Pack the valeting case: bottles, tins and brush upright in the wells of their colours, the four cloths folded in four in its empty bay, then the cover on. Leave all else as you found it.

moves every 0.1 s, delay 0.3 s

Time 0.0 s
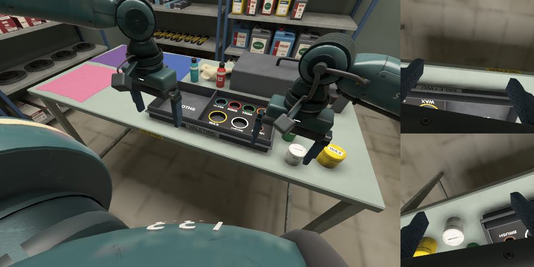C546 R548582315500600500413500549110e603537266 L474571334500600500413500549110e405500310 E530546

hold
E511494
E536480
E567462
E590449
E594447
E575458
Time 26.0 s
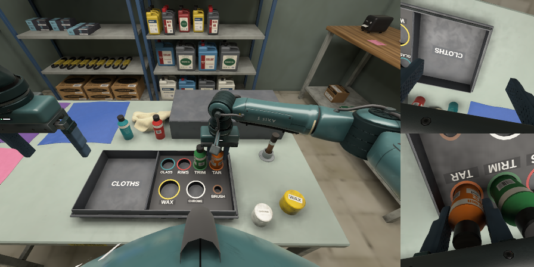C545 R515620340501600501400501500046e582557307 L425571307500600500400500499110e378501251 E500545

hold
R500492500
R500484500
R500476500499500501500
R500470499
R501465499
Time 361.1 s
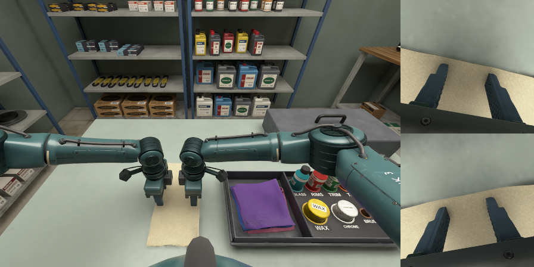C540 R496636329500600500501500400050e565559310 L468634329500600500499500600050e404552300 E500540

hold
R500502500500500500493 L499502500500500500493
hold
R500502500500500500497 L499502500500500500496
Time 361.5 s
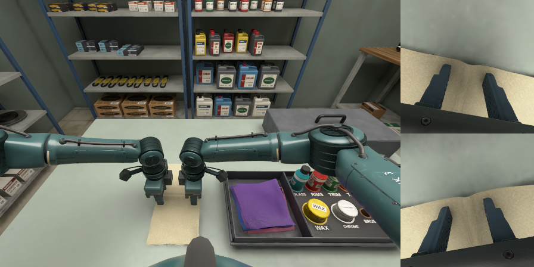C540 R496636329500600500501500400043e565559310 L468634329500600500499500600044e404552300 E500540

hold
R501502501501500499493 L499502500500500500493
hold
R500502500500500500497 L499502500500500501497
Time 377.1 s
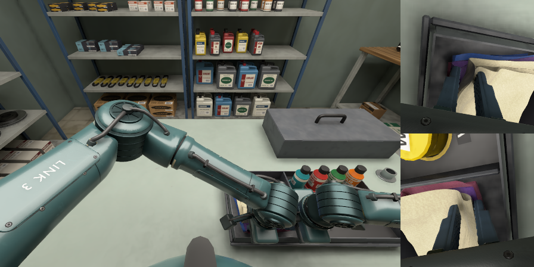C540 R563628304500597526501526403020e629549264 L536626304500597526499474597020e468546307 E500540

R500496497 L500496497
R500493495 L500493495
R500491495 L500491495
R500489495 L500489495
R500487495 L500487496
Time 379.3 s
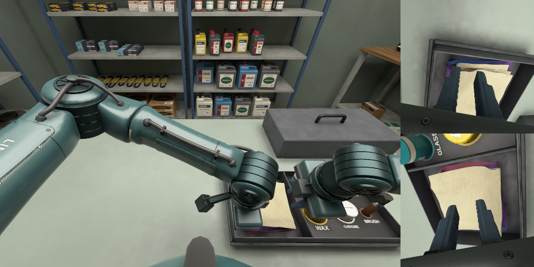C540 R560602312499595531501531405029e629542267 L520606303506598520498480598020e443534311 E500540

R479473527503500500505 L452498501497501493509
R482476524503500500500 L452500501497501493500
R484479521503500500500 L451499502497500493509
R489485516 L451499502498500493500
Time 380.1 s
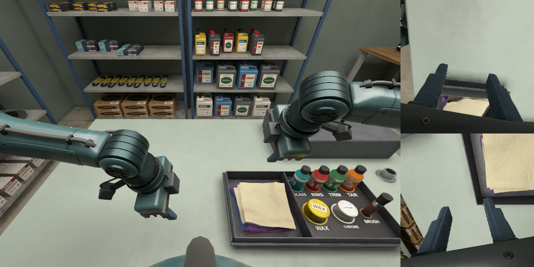C540 R546581332499592538501538408043e617533285 L479601304527596512498488599056e388537287 E500540

L451499502498501493509
L451499502498501494500
L451499502497501494508
L451499502497501494500
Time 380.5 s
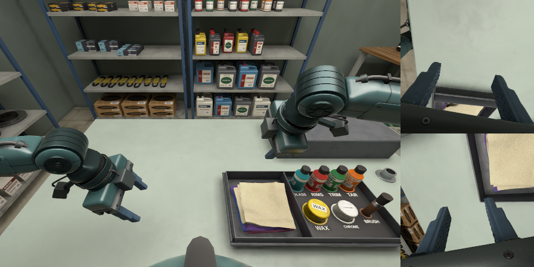C540 R545580332499592539501539408046e616533286 L458601305537592508498492600073e371540261 E500540

L451499502498501493508
L451500502498501493500
L453500502497501494505
L460499502498501495500
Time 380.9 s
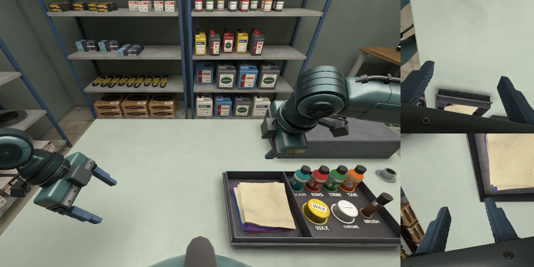C540 R545580332499592539501539408046e616533286 L437600305547588504498496600089e366541241 E500540

L469499501499500496500
L479500500499500497500
L488500500
L495500501
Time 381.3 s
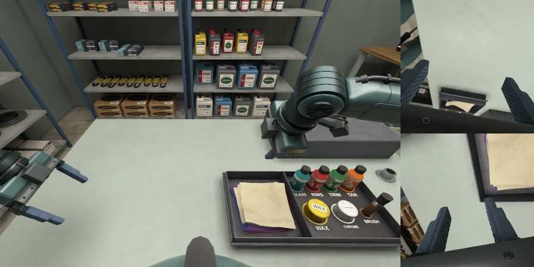C540 R545580332499592539501539408046e616533286 L418599306555583501499499600098e366541234 E500540

L499500500500500500503
hold
hold
hold
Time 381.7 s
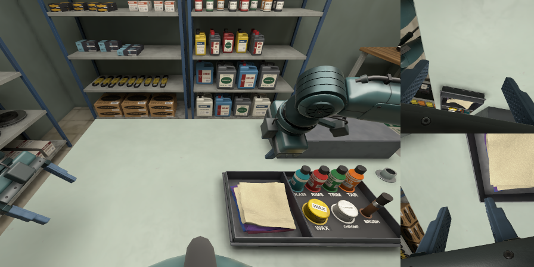C540 R545580332499592539501539408046e616533286 L414599306557582501499500600098e366541234 E500540

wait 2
B500496500
B500492500
B501487500
B501483500
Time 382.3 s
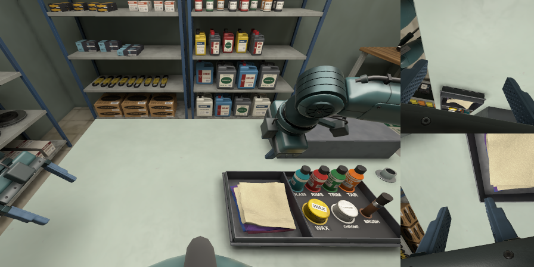C540 R545580332500592539501539408046e617533286 L414599306557582501499500600101e366541234 E500540

B501479500
B501475500
B501472500
B501469501
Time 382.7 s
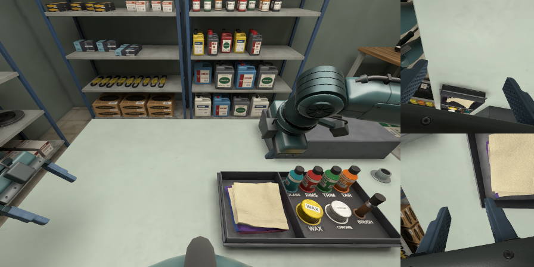C540 R545580332500592539501539408046e616533286 L414599306557582501499500600101e366541233 E500540

B502467501
B502465500
B501464500
B501463500
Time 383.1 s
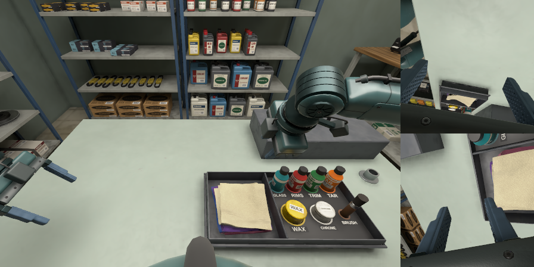C540 R545580332500592539501539408046e616533286 L414599306557582501499500600101e366541234 E500540

B502463500
B502462500
B502463500
B501464500
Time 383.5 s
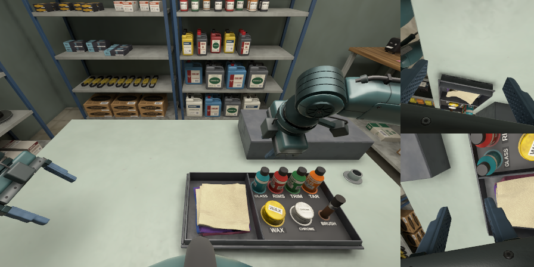C540 R545580332499592539501539408046e616533286 L414599306557582501499500600101e366541234 E500540

B501466501
B501468501
B502470500
B502473500
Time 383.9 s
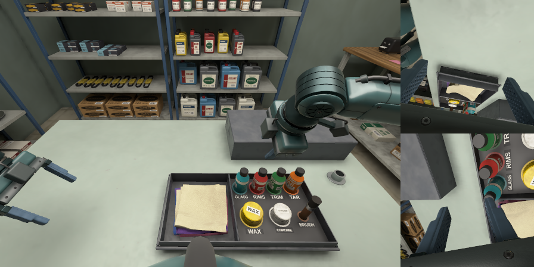C540 R545580332499592539501539408046e616533286 L414599306557582501499500600101e366541234 E500540

B501477500
B500481500
B500484500
B501488500
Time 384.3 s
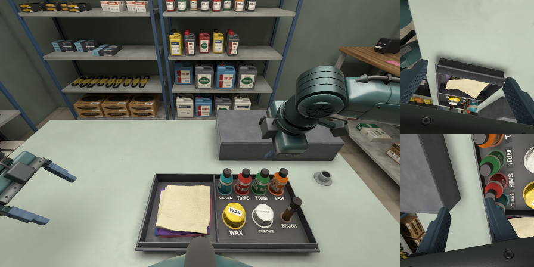C540 R545580332499592539501539408046e616533286 L414599306557582501499500600101e366541233 E500540

B501493500
hold
hold
hold
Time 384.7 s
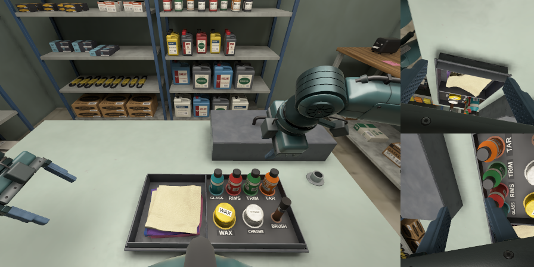C540 R545580332499592539501539408046e616533286 L414599306557582501499500600101e366541233 E500540

hold
hold
L506502500500500502496
L514504501500500504493
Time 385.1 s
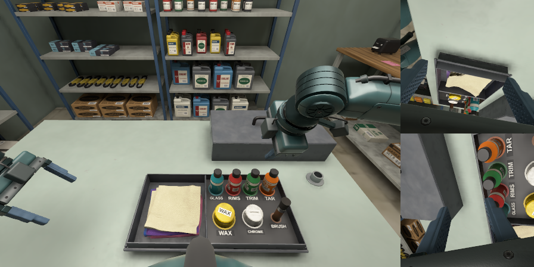C540 R545580332499592539501539408046e616533286 L414599306557582501499500600101e366541233 E500540

L525507502500500506500
L534510503500500509493
L540512503500500511500
L542512504500500511493
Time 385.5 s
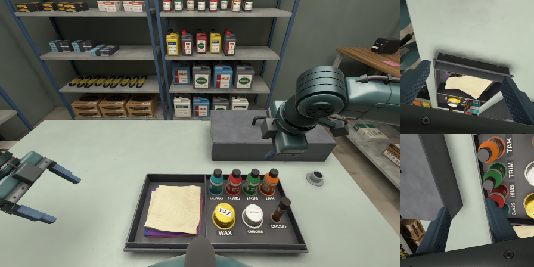C540 R545580332499592539501539408046e616533286 L420601307553585501499500600094e366541236 E500540

L543512504501500511500
L543512504501500511493
L543512503500500511500e518501553
L541512503500500510493
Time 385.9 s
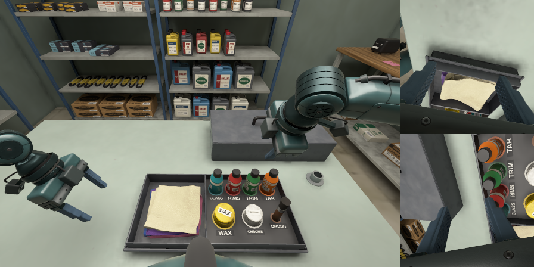C540 R545580332500592539501539408046e616533286 L437606308537593500499500600080e368542252 E500540

L535512502500500508500
L529513500500500505494
L524513500500500502500
L522513500
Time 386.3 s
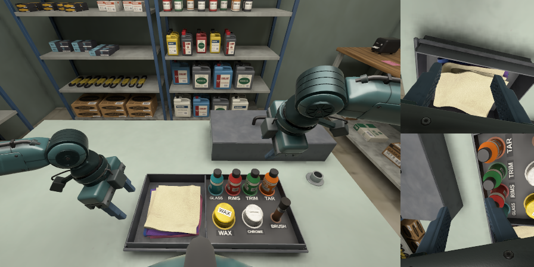C540 R545580332500592539501539408046e616533286 L455612309523597500500500600066e377543274 E500540

L519514500
L516515500
L510514500
L504513500
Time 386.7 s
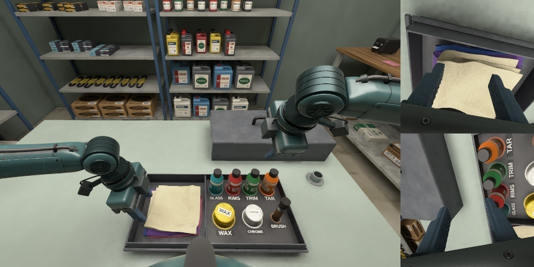C540 R545580332500592539501539408046e616533286 L465618310521598500500500600060e385547284 E500540

L501513500
L500513500e502502502
L499513500
L499511500
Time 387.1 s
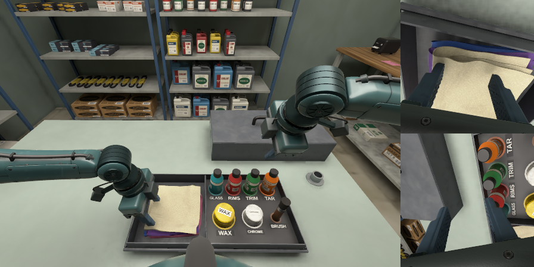C540 R545580332499592539501539408046e616533286 L467624310521598500500500600060e387550286 E500540

L500507499
hold
L500501500
hold
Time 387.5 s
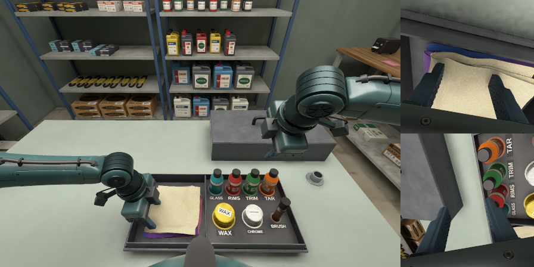C540 R545580332499592539501539408046e616533286 L467628310521598500499500600060e388551287 E500540

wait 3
L500493500
L501485501
L502478502
L504476503
L513480506
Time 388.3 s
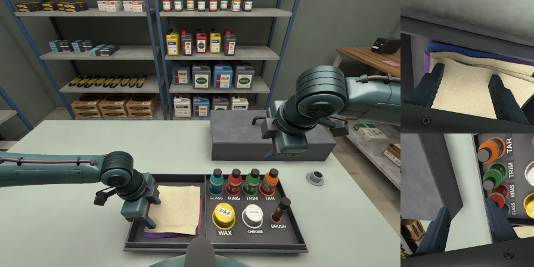C540 R545580332499592539501539408046e616533286 L467625310521598500500500600060e388550286 E500540

L524487509
L531492511
L533496512
L534497513e532498523
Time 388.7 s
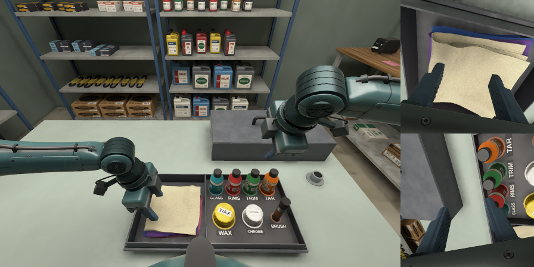C540 R545580332500592539501539408046e616533286 L473617312521598500500500600060e391547291 E500540

L533498512
L530499511
L524503508
L515508505
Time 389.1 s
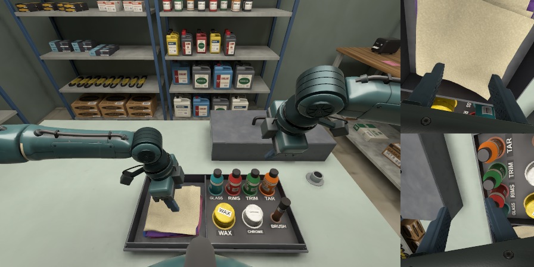C540 R545580332500592539501539408046e616533286 L487615317521598500500500600060e404547300 E500540

L507513502
L502515501
L501516500
L501516500
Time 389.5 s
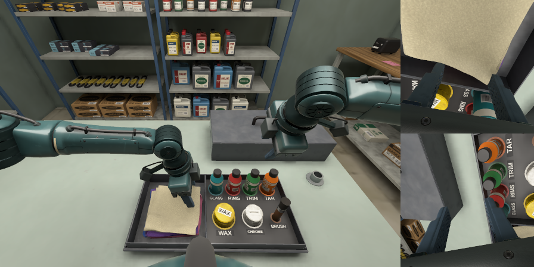C540 R545580332499592539501539408046e616533286 L495618320521598500500500600060e411550304 E500540

L500516499
L500514500
L500512500
L500508499
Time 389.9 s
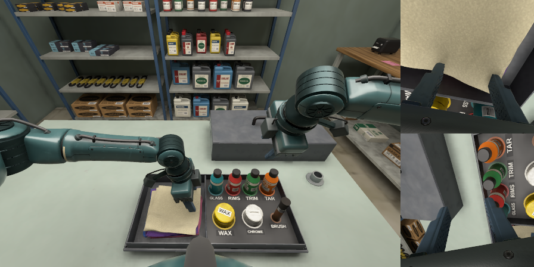C540 R545580332499592539501539408046e616533286 L495625320521598500500500600060e412554303 E500540

hold
hold
hold
hold
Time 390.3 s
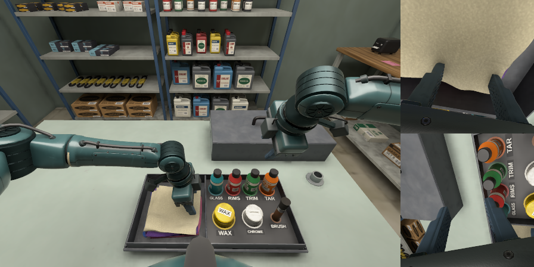C540 R545580332499592539501539408046e616533286 L495628320521598500500500600060e413555303 E500540

R503500506 L499494500
R506501513 L498486500
R510502523 L497477500
R514502531 L495472499500500500503e491482499
R517502536 L488473498500500499500
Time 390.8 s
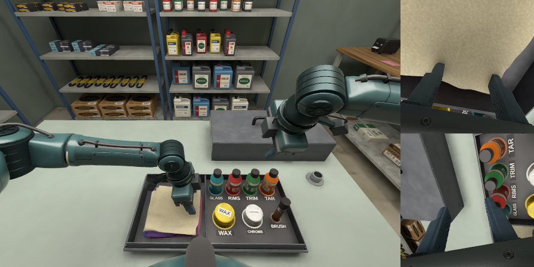C540 R547581335499592539501539408046e616533286 L495626320521598500500500600060e412554303 E500540

R518502539 L479478497500500498508
R518502541 L469483495499500496500
R518502541 L461488494499500495513
R518503541 L457491493500500494500
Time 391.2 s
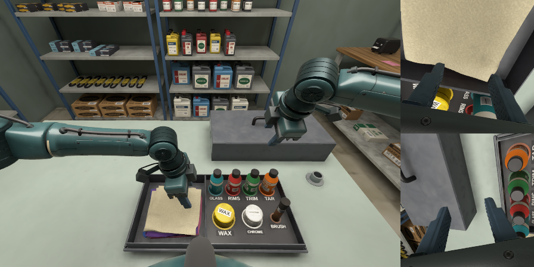C540 R553582350499592539501539408046e616535287 L489615319523597500500500600060e405548301 E500540

R517505540 L457491492500500494505
R515507536e488502512 L457491493500500494500
R512508532500501500497e488500510 L457492493500500495506
R510509530 L456492492499500495500e469493455
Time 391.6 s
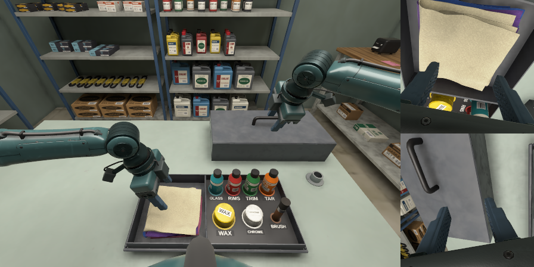C540 R561584368499592539501539408046e612537291 L472610316531595500500500600078e387546286 E500540

R509510529 L456492492499500494506
R509512528 L457492493500500494500
R508515527 L457494491500500494507
R507513527 L456493492499500494500
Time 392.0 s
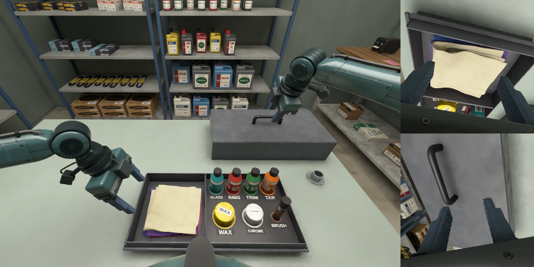C540 R566587381500592538500538408043e606536296 L453605313539592500500500600090e373543266 E500540

R507512526 L456494491499500494506
R506510521 L457494491500500494500
R504507514 L458494491500500494505
R502503507 L461494492500500494500
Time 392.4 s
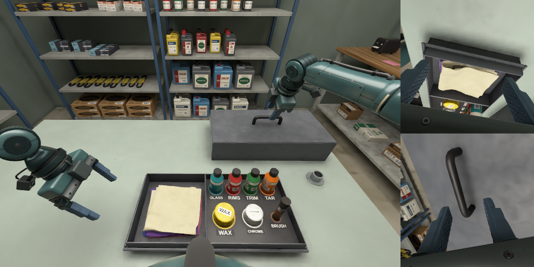C540 R569592393499592538500538408043e597540302 L434602309548588500499500600103e367542246 E500540

L466495493500500495500
L475496495499500497500
L485498497499501498500
L493499499
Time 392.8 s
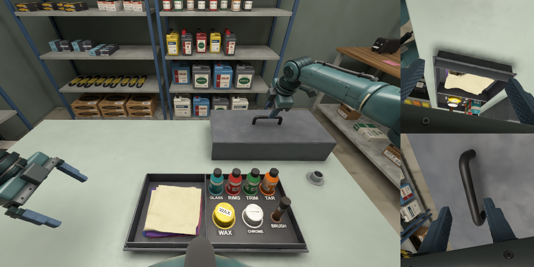C540 R570594397500592539500539408043e594541304 L417600305556583501499499600108e366540234 E500540

L498500500500500500500
hold
hold
R501506501500500500496
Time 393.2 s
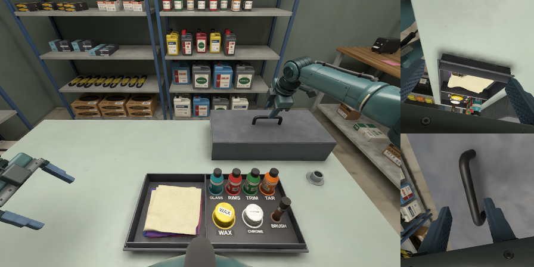C540 R570594396500592539500539408043e594541304 L413599304558582500500500600108e366540232 E500540

R501512501500500500493
R501517502
R501517503501499499500
R500515504
R500513505500500500500
